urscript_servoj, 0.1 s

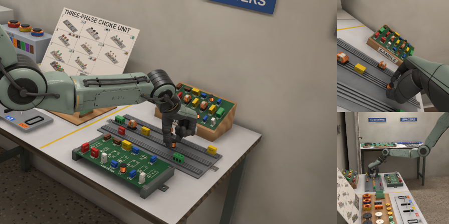R joints -3 23 66 17 -53 -27, 726 100 35, 3 1 -100, 91 42 4, 12, tips 20 34 148, 20 78 150, 8 52 89, -13 49 80. Torso joints 747. Base. Camera 213 -753 628, 44 78 -45, 89 -43 12
servoj([-0.0527, 0.4047, 1.1505, 0.2919, -0.9288, -0.4788])
rq_move(228)
set_thumb([0.020, 0.034, 0.148])
set_index([0.020, 0.078, 0.150])
set_middle([0.008, 0.052, 0.089])
set_ring([-0.013, 0.049, 0.080])
set_torso([0.747])
set_base([0.000, 0.000, 0.0000])

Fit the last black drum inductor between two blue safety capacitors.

servoj([-0.0528, 0.4034, 1.1470, 0.2925, -0.9238, -0.4801])
rq_move(237)
set_thumb([0.020, 0.037, 0.148])
set_index([0.021, 0.074, 0.150])
set_middle([0.008, 0.053, 0.090])
set_base([0.000, 0.000, -0.0005])
